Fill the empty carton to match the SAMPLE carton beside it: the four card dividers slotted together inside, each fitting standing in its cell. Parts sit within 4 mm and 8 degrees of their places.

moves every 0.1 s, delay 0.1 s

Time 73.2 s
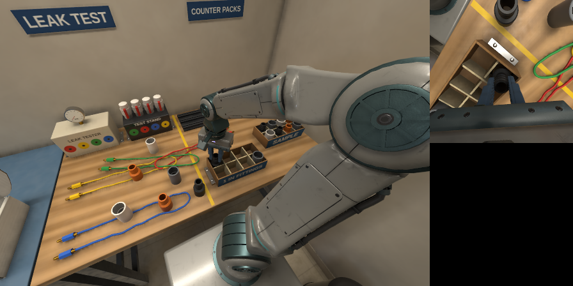C546 R506625343500600499406500535024e551528279 E474546

hold
hold
hold
hold
hold
R500490500e510503499
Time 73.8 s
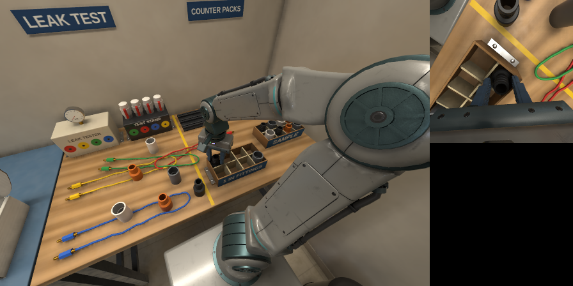C546 R506626343500600499406500535039e550527279 E474546

R498480497500500500503
R492474486
R485474474500500500504
R480481465
R477490460e514505492
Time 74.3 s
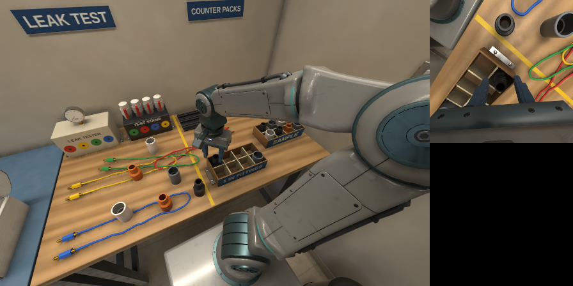C546 R502616336500600500406500535046e560530274 E474546

R478496462e510504496
R482497467500500500503e506503498
R486499475e503501499
R490499483e501501500
R495500492
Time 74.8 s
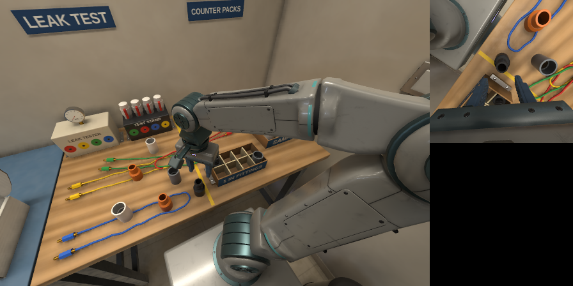C546 R493614320500600500406500535049e563532273 E474546

hold
hold
R500500500
R500501500
R500509500
R500518500
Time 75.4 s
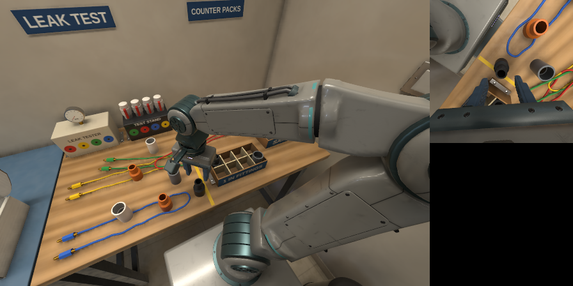C546 R491614318500600500406500535049e563532273 E474546

R500524499
R500525499
R500522500
R500516500e492497505
R500508500e497499504
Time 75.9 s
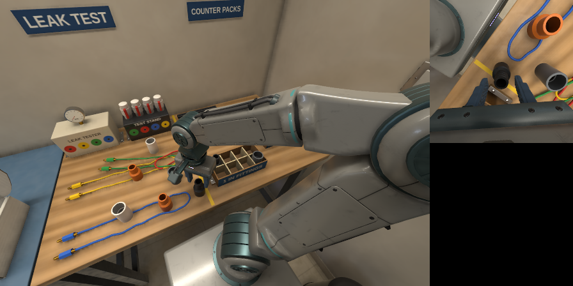C546 R491625318500600500406500535049e557530274 E474546

Re500500502
R500500500
hold
R500500500500500500460
R500500500500500500460
R500500500500500500462
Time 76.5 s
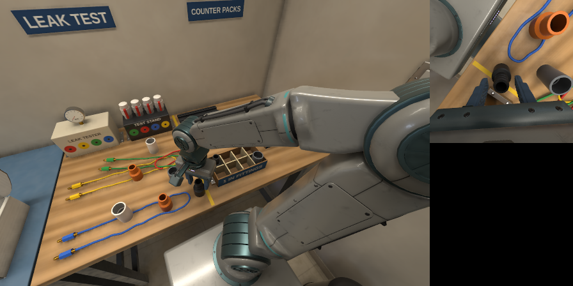C546 R491627318500600500406500535037e557529275 E474546

hold
R500499500
R500491500
R500480500
R504467502
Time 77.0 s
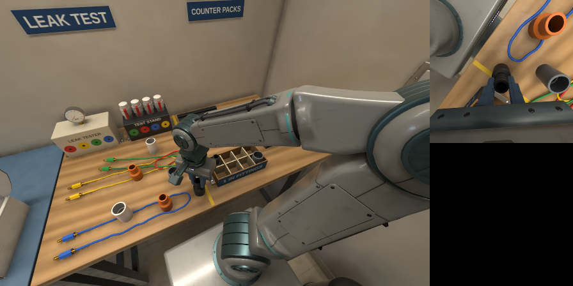C546 R491625317500600500406500535024e558530274 E474546

R509460506e520509495
R519462512e522511495
R528470518e521511494
R536481522e520511493
R540490524e517510494
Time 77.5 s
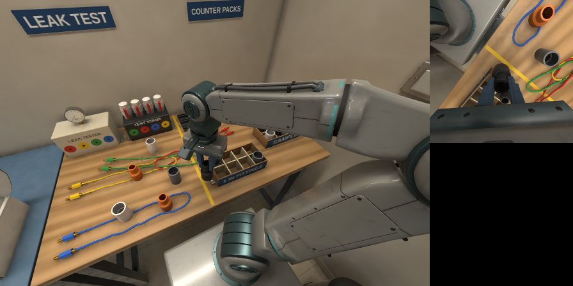C546 R500607323500600500406500535024e568535271 E474546

R542497526e515510495
R541501525e513509496
R535506522e510507498
R527510517
R515514510
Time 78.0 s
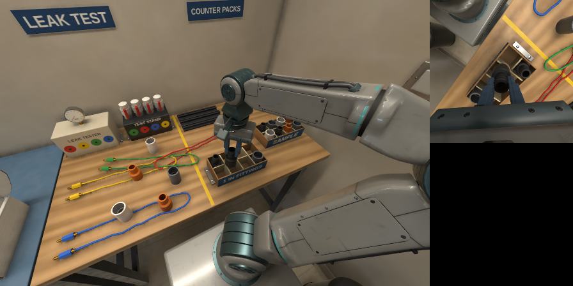C546 R521607335500600499406500535024e576540269 E474546

R506514503
R500509500
hold
hold
R500500500
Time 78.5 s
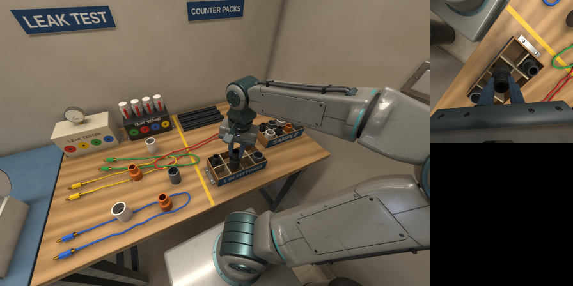C546 R523611337500600500406500535024e577540269 E474546

R500502500
R500510500
R500518500e500500505
R500524499e500499506
R500527499e498498506
R500524500e496497506
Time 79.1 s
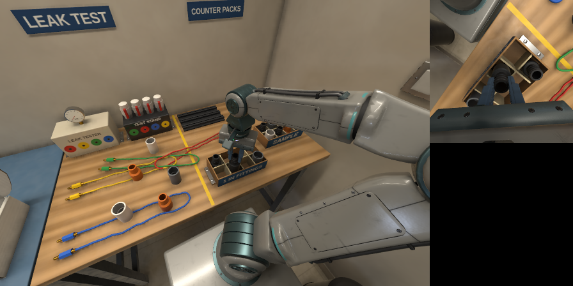C546 R523618337500600500406500535024e576539270 E474546

R500518500e497498505
R501510500
R500504500500500500516
R500501500
hold
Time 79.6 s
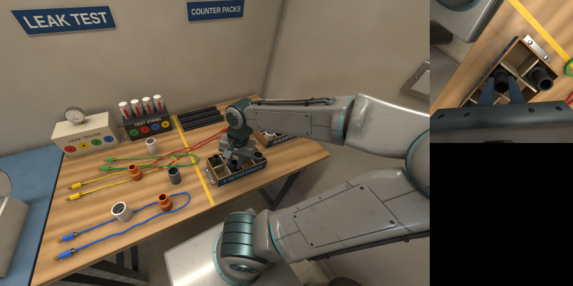C546 R523626337500600500406500535040e575538272 E474546

hold
hold
hold
R500488500
R497477500500500500503
R483473497e496498500
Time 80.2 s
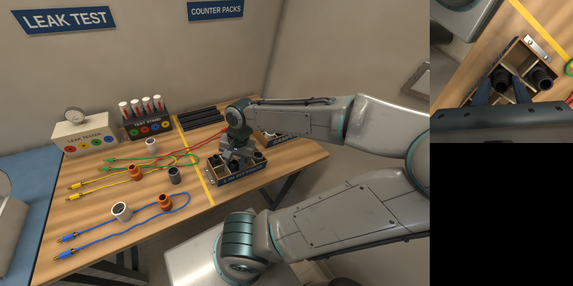C546 R523625337500600500406500535040e575539272 E474546

R466476496500500500507e487492508
R453484494e476486514
R448493493500500500505e467483516
R446497493e462483516
R446498493500500500504e459484515
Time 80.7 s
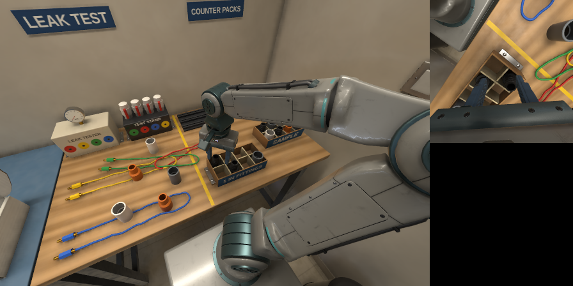C546 R505615334501600500406500535053e566533276 E474546

R446498493e457485512
R447498492499500501504e455486509
R451498493e457489505
R458499495e461492502
R468499496e471496500
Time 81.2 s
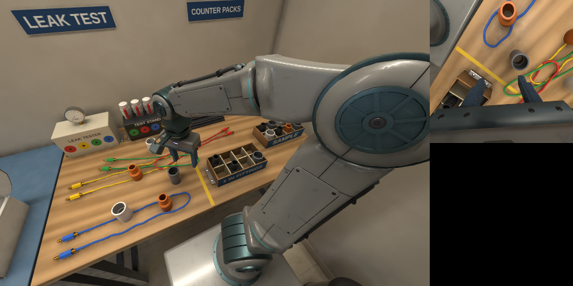C546 R478613331501600499406501535061e543526281 E474546

R478499497
R489500499
hold
hold
hold
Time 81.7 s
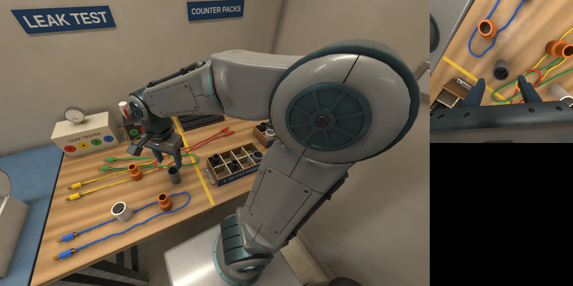C546 R467613329500600499406500535061e533524281 E474546

hold
hold
R501508500
R501518500
R500525501
R500527501
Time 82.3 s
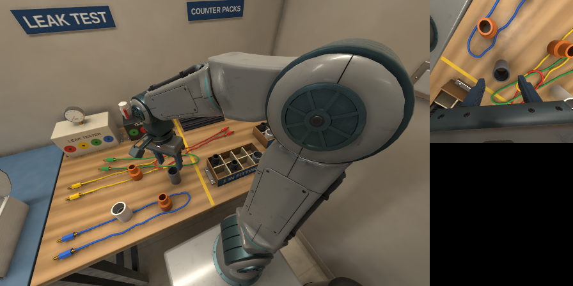C546 R467617329500600499406500535061e532524281 E474546

R501523500
R501516500
R500508500
hold
hold
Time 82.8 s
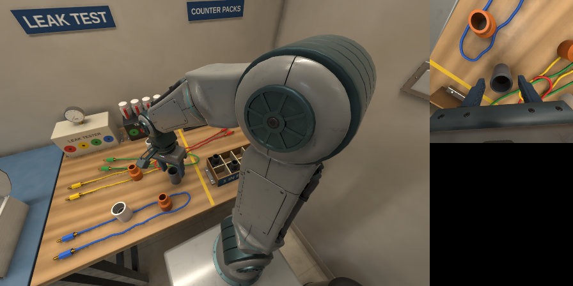C546 R467627330500600499406500535061e525524280 E474546

hold
R500500500500500500460
R500500500500500500460
R501500500500500500460
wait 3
R500500500500500500460
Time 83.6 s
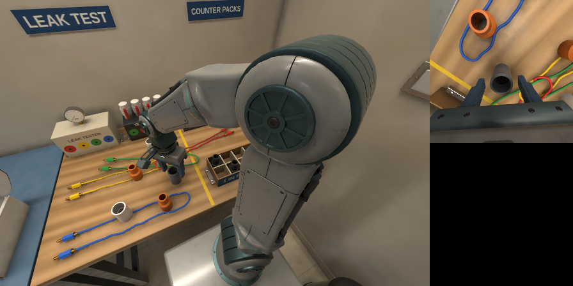C546 R468627330500600499406500535042e525524280 E474546

R500500500500500500490
R500494500500500500490
R499484500500500500490
R503472502
R510462505e533502504
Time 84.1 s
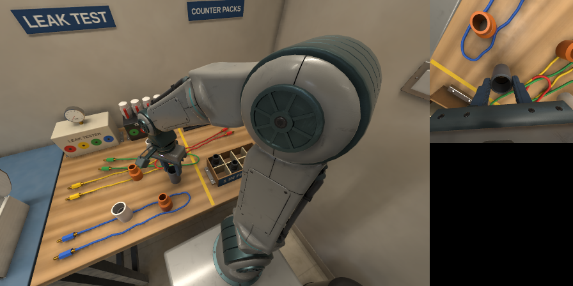C546 R467624330500600499406500535040e527524280 E474546

R521461508
R533468512
R542478516
R546486518e536509497
R548493518e534510497
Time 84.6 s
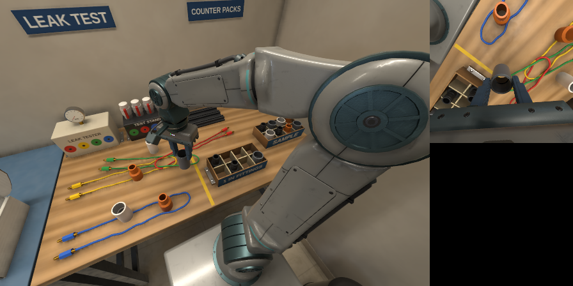C546 R481607335500600499406500535040e546527281 E474546

R548497518e530510496
R548500518e526509494
R548501519e524509494
R545503517e520509495
R538507515e515507496
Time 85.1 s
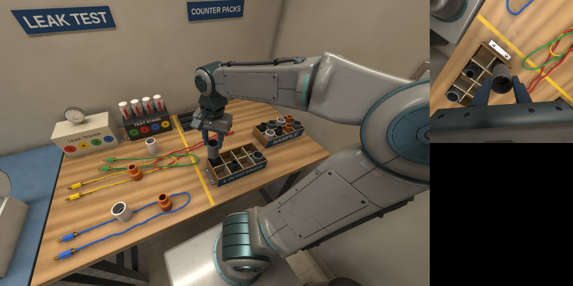C546 R506606344500600499406500535040e562532279 E474546

R526511510e509504499
R512515505
R503513501
hold
hold
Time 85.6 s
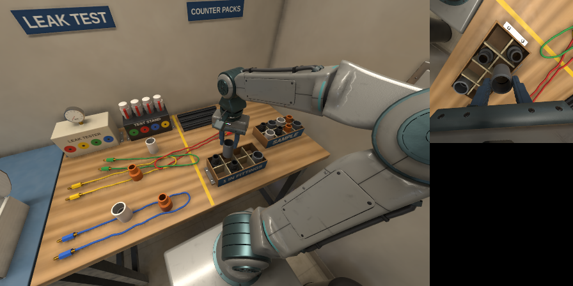C546 R518611348500600499406500535040e566534278 E474546

hold
hold
R500510500
R500520501
R500526500e496499507
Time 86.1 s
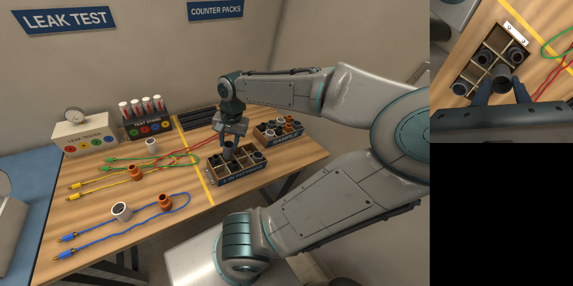C546 R518616349500600499406500535040e565533279 E474546

R500526500e497499508
R501523500
R500518500
R500510500
R500504500500500500513
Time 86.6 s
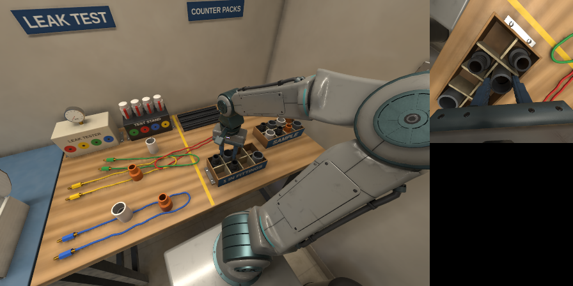C546 R518626349500600499406500535040e563532282 E474546

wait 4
R500500500
hold
hold
R499489499
R496477496500499500500
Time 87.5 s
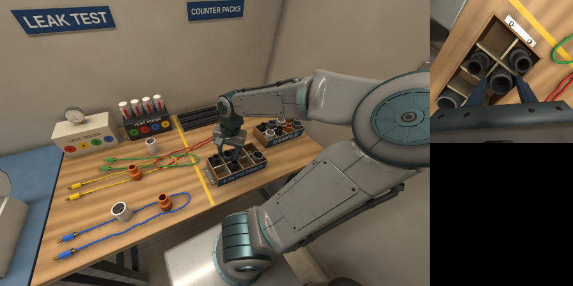C546 R518626349500600499406501535053e563532282 E474546

R484473487500498500500e508503491
R471476477500496500500e506502493
R462485469500495500500e500500495
R459493465500494500500e495498499
R458498465499494500500e491496503
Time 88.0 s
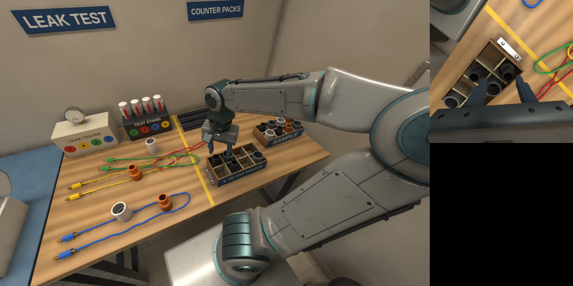C546 R507615340500600500405500530053e565533278 E474546

R458499465499494500500e488495505
R457500465500494500500e485494505
R457500465500494501500e481493505
R457499465499494501500e478492505
R458499465499494501500e475492505
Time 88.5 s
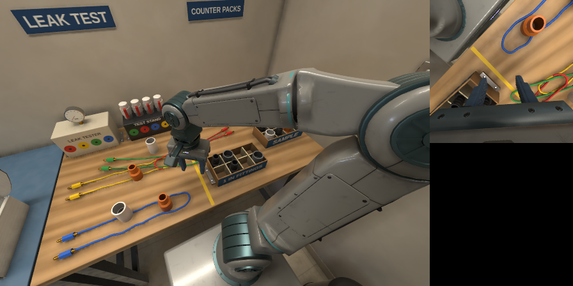C546 R485614322501600500402501519053e557530280 E474546

R461500468500495500500e474492503
R466500472500495500500e475493502
R474500479
R482499486500498501500
R491500493
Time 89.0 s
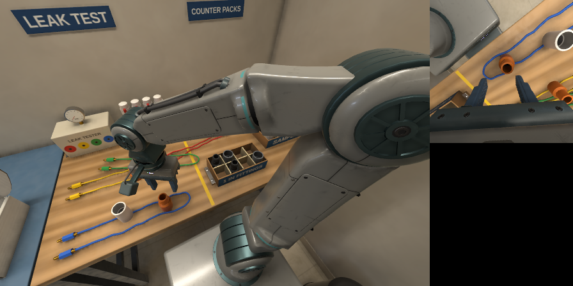C546 R466614306501600500401501511053e545526281 E474546

R497500498
R500500500499499500500
hold
hold
R500508500
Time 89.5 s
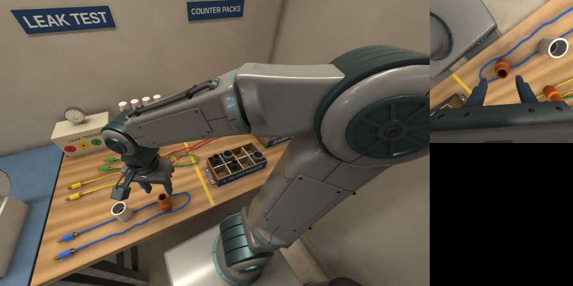C546 R464614304501600500400501509053e543526281 E474546

R499518501
R499524501
R499525500
R500521500
R500515500
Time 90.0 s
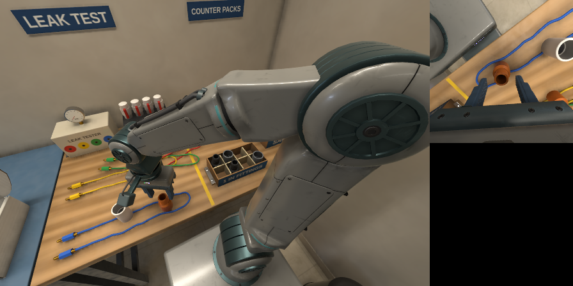C546 R463623304501600499400501509053e538525280 E474546

R500508500
hold
hold
hold
R500500500500500500460
R500500500500500500460
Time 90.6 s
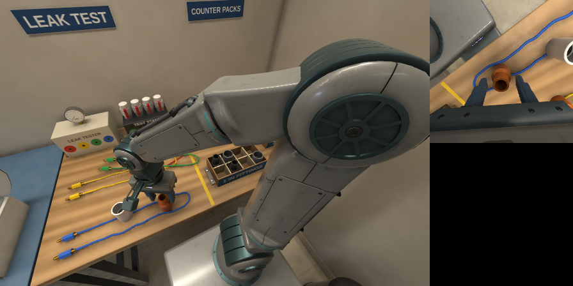C546 R463627304501600500400501509053e535524280 E474546

R500500500500500500460
R501500500500500500473
hold
hold
R500494500
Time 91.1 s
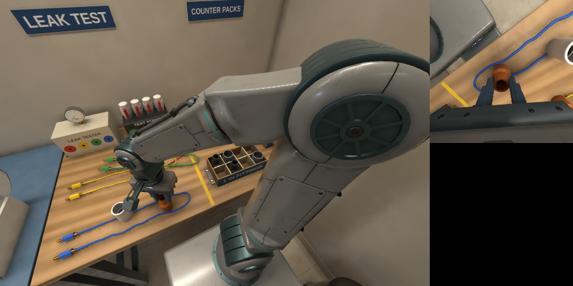C546 R464627304500600500400501509027e535524280 E474546

R499483500
R504471503500501500500e522504505
R513461508500502500500
R524461513500503500500
R535469518500503500500
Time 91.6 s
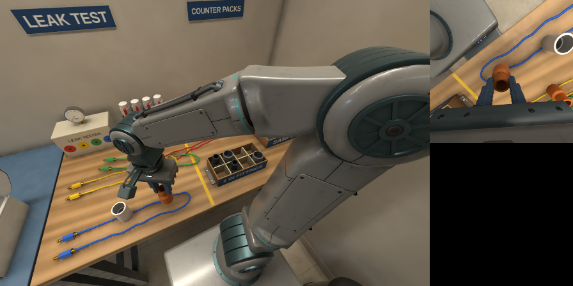C546 R467613306500600500401500511027e544526281 E474546

R542480522500504500500e543514499
R546487525500505500500e541515497
R547493525500505499500e537515494
R548497525500505499500e533516491
R548500525500505499500e530516489
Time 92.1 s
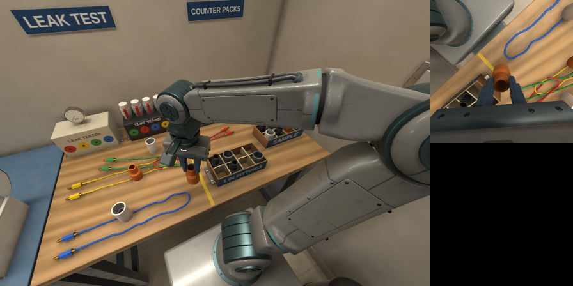C546 R490605318500600499402500519027e566534280 E474546

R548500526501505499500e527515489
R548500526501505499500e524514489
R548500526500505499500e521514489
R548500526500505500500e518513490
R547500526500505500500e515512491
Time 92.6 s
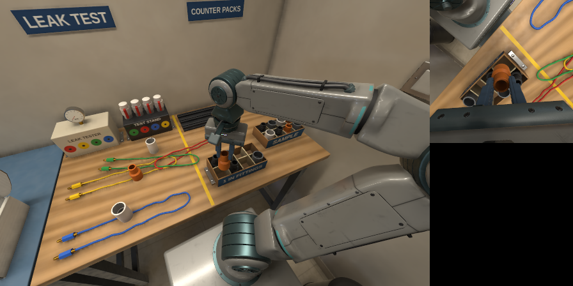C546 R516605332500600499404500528027e580542274 E474546

R545503524501505499500e512510493
R539507521501504499500e510509496
R528512515
R514516508500501499500
R503513502
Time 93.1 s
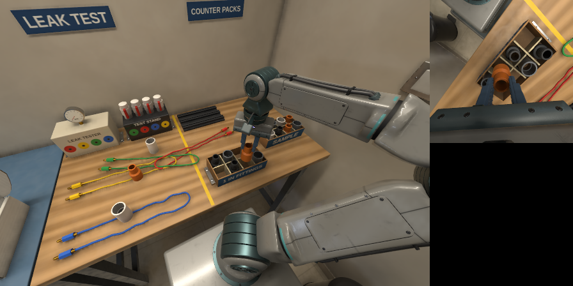C546 R535609342500600499406500534027e587548271 E474546

R499506500
hold
hold
hold
R500510500
R500520500e504503504
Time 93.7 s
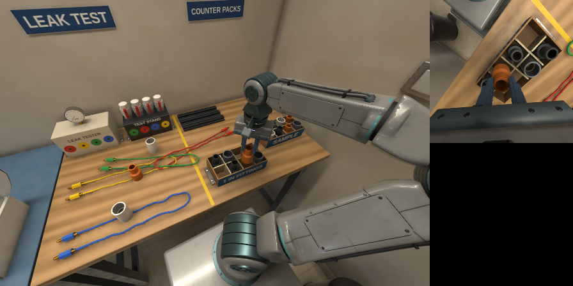C546 R535611342501600500406501535027e587547272 E474546

R500526499e505504506
R500527499e503503505
R500524500e501502505
R500518500e501501504
R500510500
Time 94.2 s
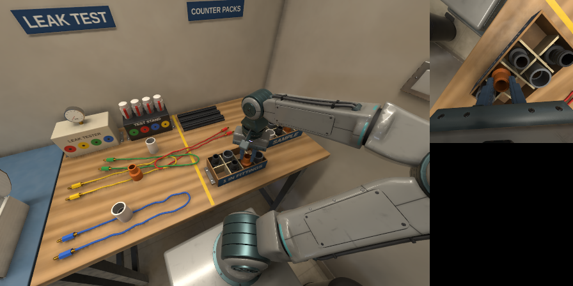C546 R535624342501600499406501535027e588548274 E474546

R500504500500500501514
hold
hold
hold
hold
hold
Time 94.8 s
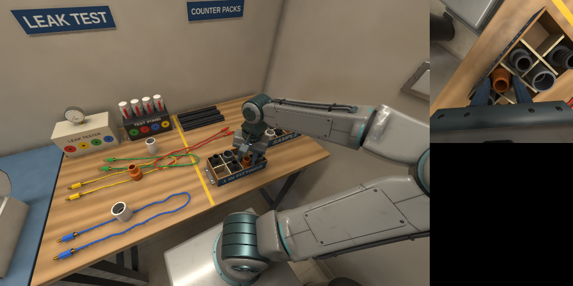C546 R535627342500600499406500535041e588549275 E474546

R498489500
R494479501500500500503
R481474504
R466476509e480484519
R455484512e472480528
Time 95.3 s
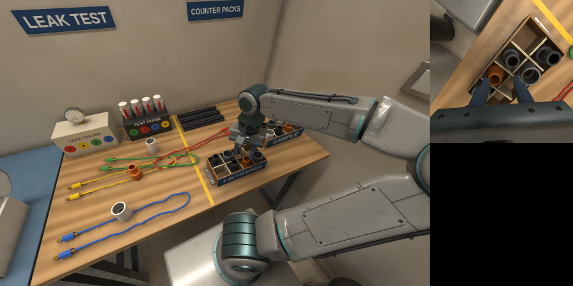C546 R530618343500600500406500535044e585546275 E474546

R450493513500500500504e466479531
R448498513e461479530
R448499513e458481528
R449498513e455483525
R448499513500500500505e453485523
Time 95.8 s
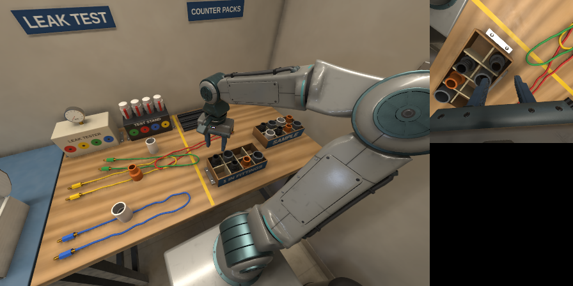C546 R503615350500600499406501534048e567536290 E474546

R448499514e453488522
R448499513e455492521
R449498513e461498524
R450498513501500501505e469503530
R450499513e473509536
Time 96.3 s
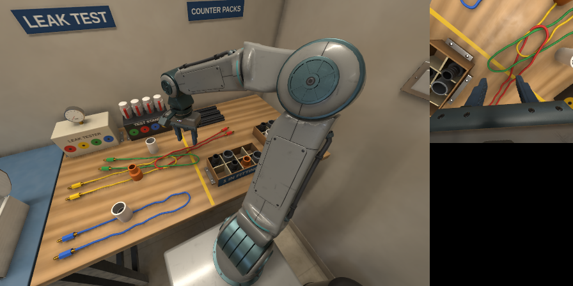C546 R476614357501600499406501535058e543530303 E474546

R449499513
R448499513
R448498513500500500504
R452499511
R458500510
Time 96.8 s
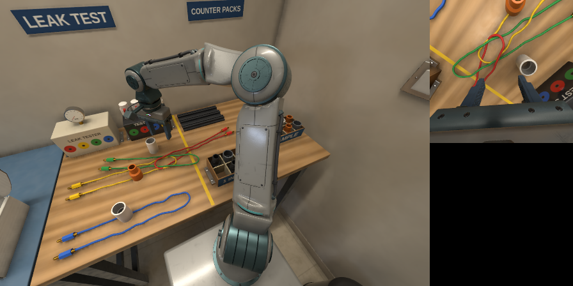C546 R450613364501600499406501535062e527537323 E474546

R469499507501500501500
R479499505
R489499503
hold
hold
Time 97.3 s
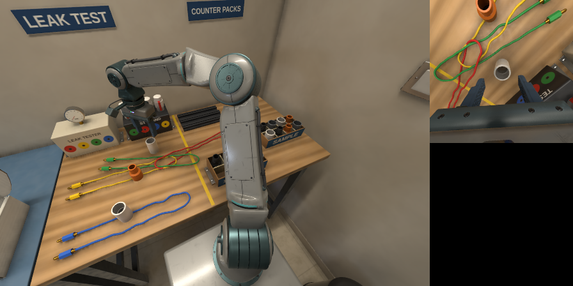C546 R437613367501600499406501535062e517544331 E474546

hold
hold
R500509500
R499518501
R499526501
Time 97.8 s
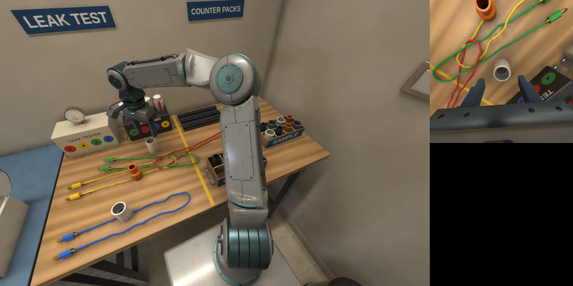C546 R437616367500600500406500535062e517544332 E474546

R499528501
R500523501
R501516500
R500508499
hold
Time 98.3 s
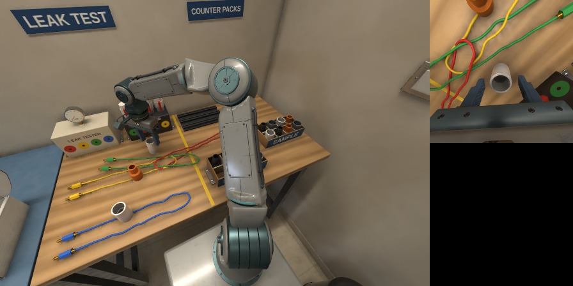C546 R437627368500600500406500535062e516547335 E474546

hold
hold
R501500500500500500460
R501500500500500500460
R500500500500500500460
R500500500500500500490
